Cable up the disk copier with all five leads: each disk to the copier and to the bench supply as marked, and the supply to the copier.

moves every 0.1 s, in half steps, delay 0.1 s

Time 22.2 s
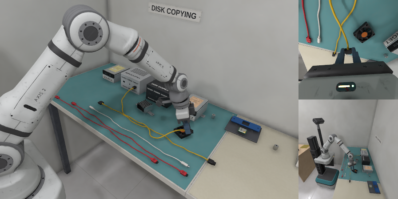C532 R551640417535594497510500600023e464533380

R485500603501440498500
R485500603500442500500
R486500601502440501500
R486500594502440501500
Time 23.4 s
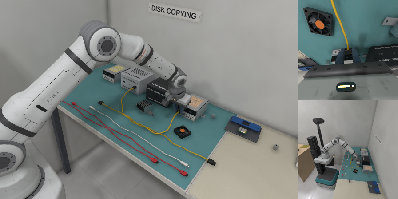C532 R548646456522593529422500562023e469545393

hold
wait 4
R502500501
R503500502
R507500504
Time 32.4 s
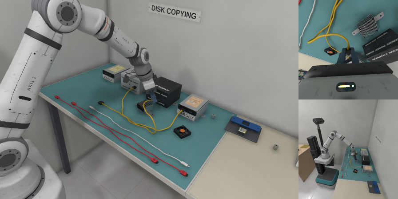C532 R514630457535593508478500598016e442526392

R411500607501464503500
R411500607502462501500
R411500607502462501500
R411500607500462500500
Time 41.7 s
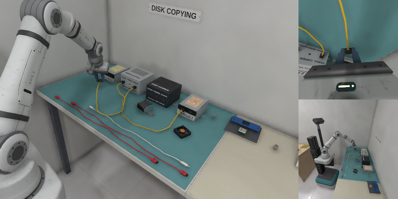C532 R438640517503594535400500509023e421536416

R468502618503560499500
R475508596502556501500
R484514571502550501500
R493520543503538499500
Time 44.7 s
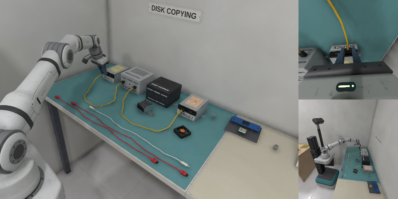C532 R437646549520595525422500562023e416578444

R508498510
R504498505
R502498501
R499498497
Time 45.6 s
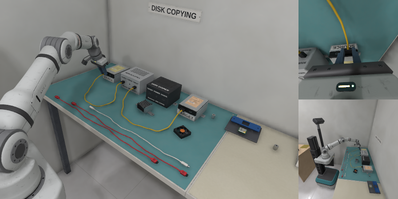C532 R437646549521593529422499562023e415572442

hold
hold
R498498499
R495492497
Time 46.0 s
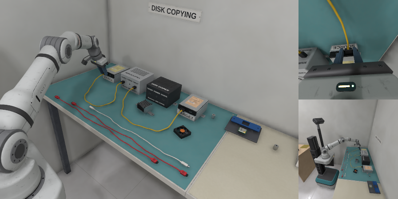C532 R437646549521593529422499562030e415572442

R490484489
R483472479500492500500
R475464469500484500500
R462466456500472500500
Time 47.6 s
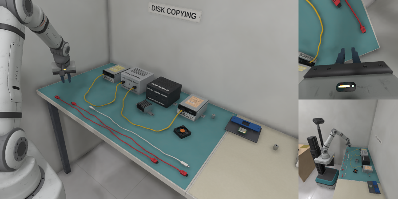C532 R393638500486593533408500460021e404527407

R458534455498446499500
R478542476500454500500
R490544489499462502500
R499534497499476502500
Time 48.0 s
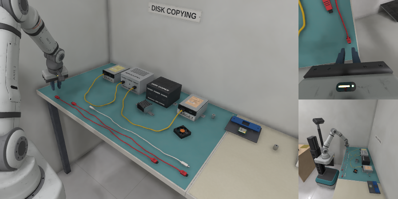C532 R383644490476594525429500430021e402527407

R500522500500488500500
hold
R500502500500498500500
hold
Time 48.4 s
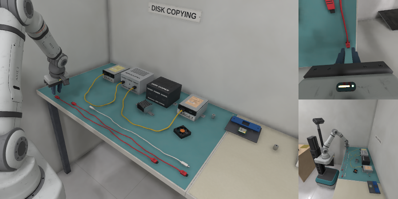C532 R383649489472594522438500422021e403530411

hold
hold
R500502500
R501508498500498500500
R501516498
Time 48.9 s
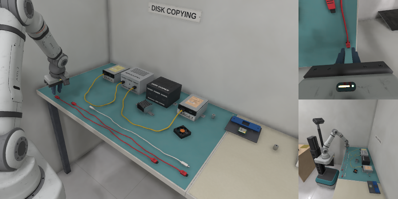C532 R383650490472594522438500422021e403530411

R501522498
R500526500
R500526500
R500520500
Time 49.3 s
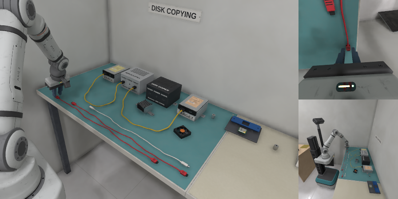C532 R383654489472594521439500421021e403532413

R500512500500498500479
R500506500
hold
hold
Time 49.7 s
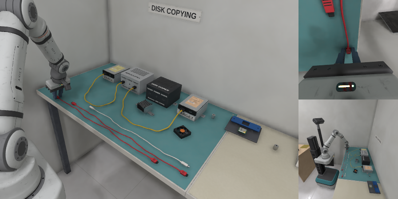C532 R383657490472594521439500420018e403533415

hold
hold
R500498500
R501488498
R504472498
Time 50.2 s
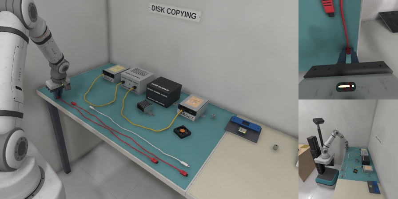C532 R383657489472594521439500421014e403533415

R508444496
R511418495500502500500
R519394493500510500500
R532386495500518500500
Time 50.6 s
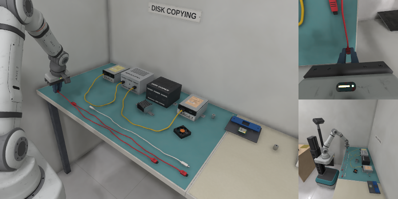C532 R385644489472594522438500421014e404528409

R557392501500528500500
R583410509500536500500
R608440518500542500500
R625466525498546499500
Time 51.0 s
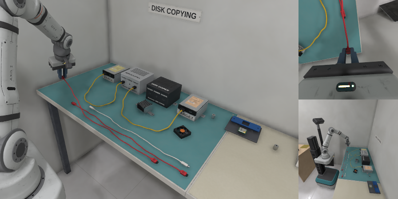C532 R398623489477593527423500436014e407520395

R632486529498548499500
R633496530501548498500
R632500529501548498500
R632502525501548498500
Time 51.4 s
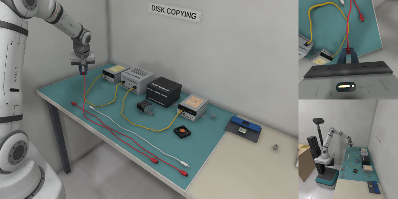C532 R425620495487594533406500465014e415520395

R633500516500550500500
R632500503500550500500
R633500491501548498500
R632500481501548498500
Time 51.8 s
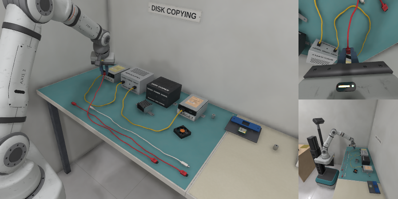C532 R452620497499594535400499499014e423523399

R632500474501548498500
R631500471500548500500
R630508473498548499500
R627520474498546499500
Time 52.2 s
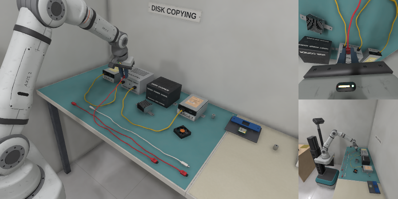C532 R480620492511593534406499533014e432526398

R609538476499542497500
R587554481501536498500
R554570490501524498500
R529578495500514500500
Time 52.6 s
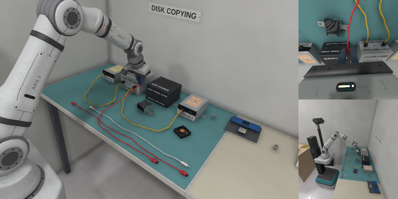C532 R501629487520593530419499558014e441531401

R513574502
R507562507
R507544512
R508528513
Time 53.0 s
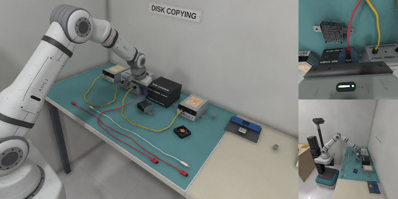C532 R504644488521594528421499561014e446538407

R506510509
R504502505
R501498503501500498500
hold
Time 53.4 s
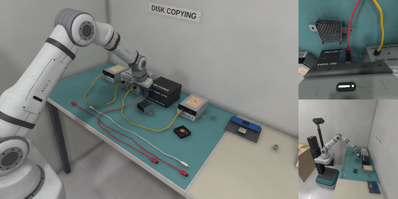C532 R505646490521593529421499561014e448541409

R500500500
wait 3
R502498501
R503500502
R508500505499502502500
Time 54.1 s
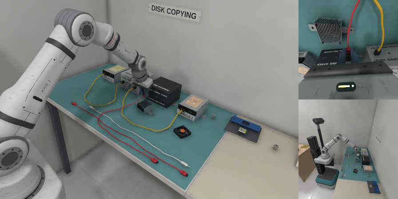C532 R505646490522593529421499561014e448541409

R512500508
R512500510
R512500515
R512500518
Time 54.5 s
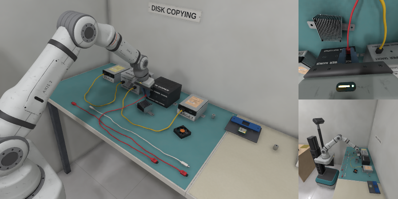C532 R507646492521594528421499562014e449543410

R512500518
R515498517
R515498517
R513498516
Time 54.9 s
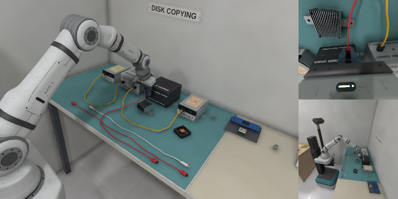C532 R509646494520594527421499562014e451545412

R515498517
R513498516
R511498512
R507498507
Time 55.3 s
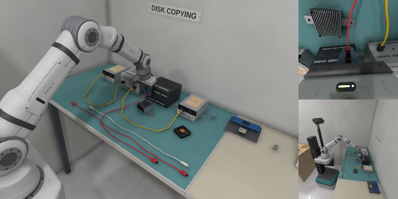C532 R509646494519595526421499562014e451546413

R503498502
R500498500
R499498497
hold
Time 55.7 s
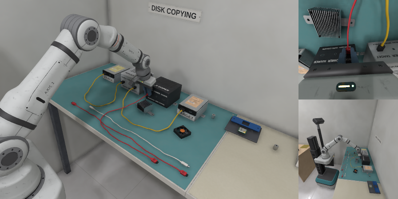C532 R509646494521594528421499562014e450545412

hold
R499498497500500500510
R499498497500500500507
hold
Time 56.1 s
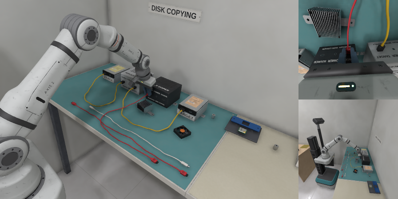C532 R509646494521594528421499562017e450545412

hold
R498498499
R496492495
R492482490500502500500
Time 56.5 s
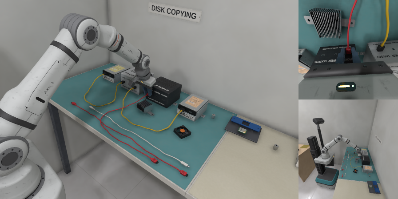C532 R509646493521594528421499562021e450544412

R487470477500508500500
R483462460500518500500
R489466437500532500500
R498478415498544499500
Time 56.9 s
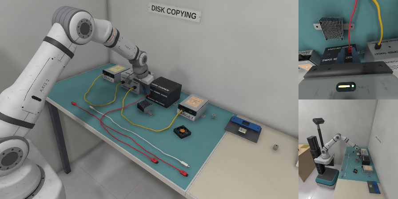C532 R506640488524593527427499568021e447539408

R507490392498554499500
R511496373500558500500
R515498364500560500500
R515500361499560502500
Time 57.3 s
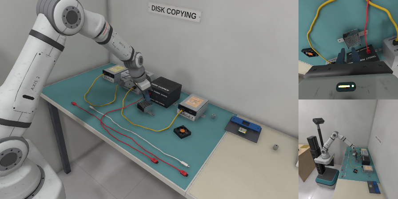C532 R508638465532593516457499590021e443530398

R515500361499562502500
R515500361497562501500
R515500361498560499500
R515500361498560499500
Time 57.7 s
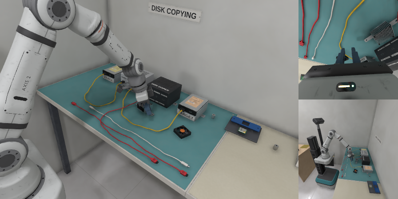C532 R510638436535594501499499600021e441523387

R516498360500562500500
R516500362499560502500
R514502366497556501500
R514506373497548501500
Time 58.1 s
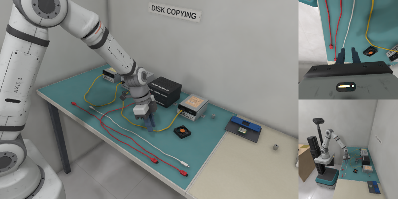C532 R513638408532594487540499592021e441519377

R512518395498536499500
R508530422500524500500
R505540456
R503544478
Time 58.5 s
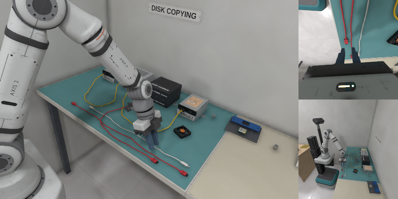C532 R515642389529594480560499580021e443519370

R502538494
R500524500
R500510500
R500502500
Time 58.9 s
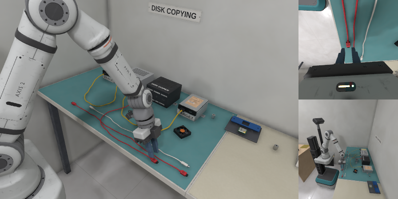C532 R516649387529594480560499580021e448521372

hold
hold
R500504500500502500500
R500508500
R502516501498502499500
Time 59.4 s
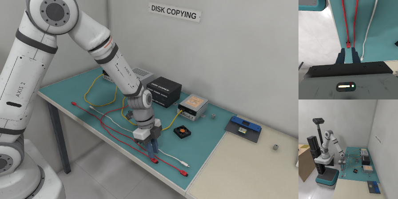C532 R516650387528594480561499580021e449521372

R499524502497502501500
R499528502
R500526500
R500520500
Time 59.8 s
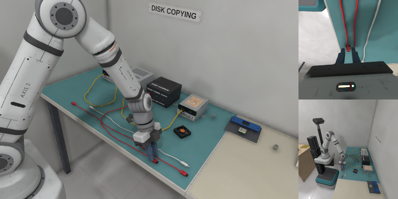C532 R516655387528594478561500579021e452524374

R500514500501500498479
hold
hold
hold
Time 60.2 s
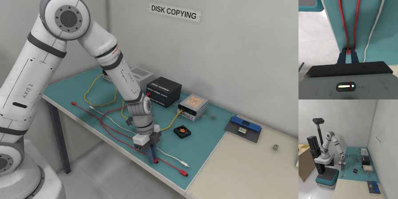C532 R516657387529593479561499579014e454525375

R500498500
R497490501
R495476504
R489452510500496500500
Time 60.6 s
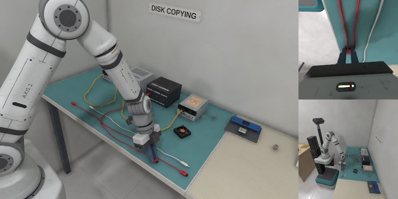C532 R515656387529593479561499579014e453525375

R489434517500488500500
R498432532499476502500
R514444548499466502500
R537466567500454500500
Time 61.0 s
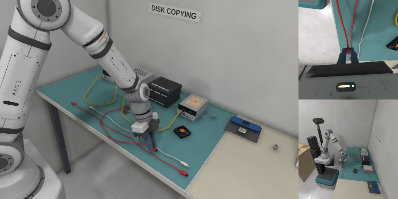C532 R514643392530593482552500586014e445520372

R554484581502446501500
R567496592500442500500
R572498595500442500500
R572500598501442498500
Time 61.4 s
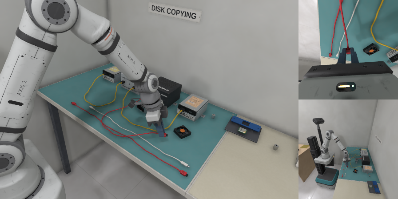C532 R526640409535594494517501599014e447521375

R573500596503440499500
R573500596501440498500
R572498595501442498500
R568500593501442498500
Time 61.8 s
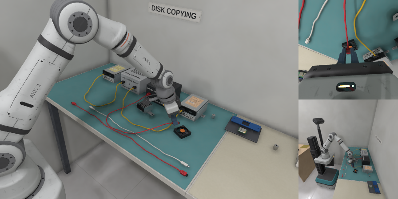C532 R541640429535593508475500597014e456529382

R563502587500440500500
R550506569500442500500
R538512551503444499500
R523520530503452499500
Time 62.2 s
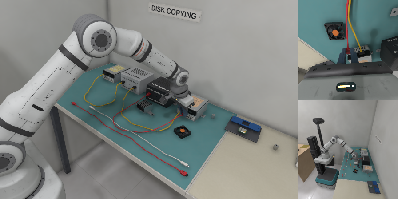C532 R552641445528594521439501579014e467540388

R515524517501462498500
R510520514500476500500
R508514513500486500500
R506506509
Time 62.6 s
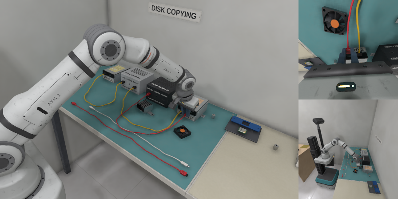C532 R556645449522593528422500563014e472546390

R504502505
hold
hold
hold
hold
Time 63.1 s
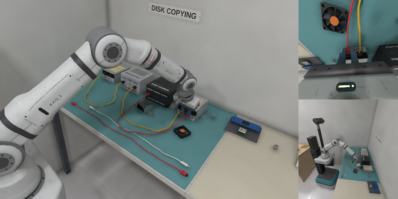C532 R556646450522593528421500562014e473548391

hold
R502500501
R503500502
R508500505
R512502508
R511502512
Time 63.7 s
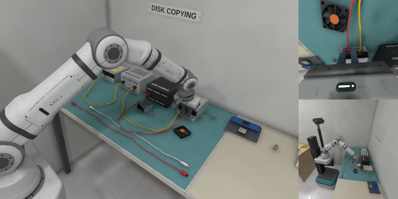C532 R558646451522593528421500562014e474549391

R512500515500498500500
R512498515
R513500516
R514500519
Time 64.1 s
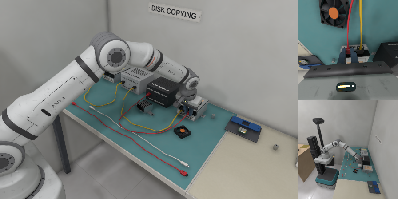C532 R560646453521594528421500561014e476552392

R514500519
R513500516
R512500518
R512500515
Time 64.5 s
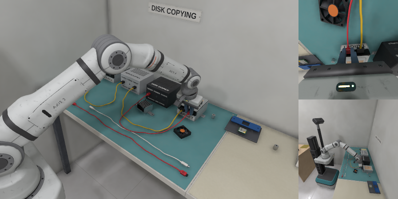C532 R560646454520594527421500561014e477554394

R510500514
R506500509
R502500504
R500500500
R498500499
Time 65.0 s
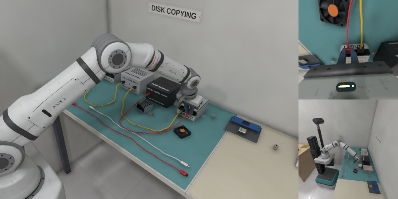C532 R560646454521594527421500561014e476553393

hold
hold
R498498499500500500510
R498498499500500500507
